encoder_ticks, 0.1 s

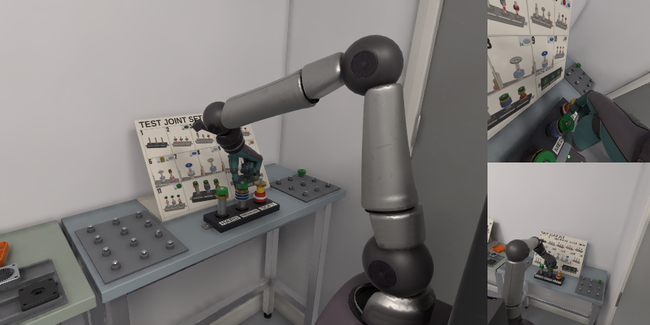R joints 9 17 15 95 -43 76 107, 508 -92 86, 1 -1 -100, 3 -100 1, 12, tips 9 28 124, 17 66 125, 6 45 63, -10 43 55, -22 42 51. Torso joints 487. Base. Camera -28 547 428, 61 -73 -32, -76 -64 3
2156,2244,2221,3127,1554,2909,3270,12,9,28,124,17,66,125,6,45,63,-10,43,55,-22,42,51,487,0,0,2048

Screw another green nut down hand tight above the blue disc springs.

2157,2245,2221,3125,1557,2911,3268,0,10,30,124,17,64,125,6,45,63,-10,43,55,-21,42,51,487,0,0,2048
